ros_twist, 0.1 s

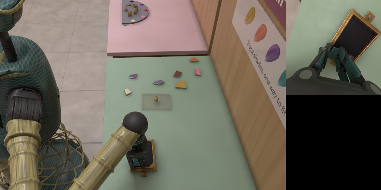R 478 -504 36, 0 0 -100, 100 7 0, 25. Base. Camera 332 -1133 1052, 19 68 -71, 97 -25 1

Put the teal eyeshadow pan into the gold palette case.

twist: {linear: {x: -0.003, y: -0.003, z: -0.006}, angular: {x: 0.00, y: 0.00, z: 0.00}}
gripper: {position: 0.020}
cmd_vel: {linear: {x: 0.000, y: 0.000}, angular: {z: 0.00}}
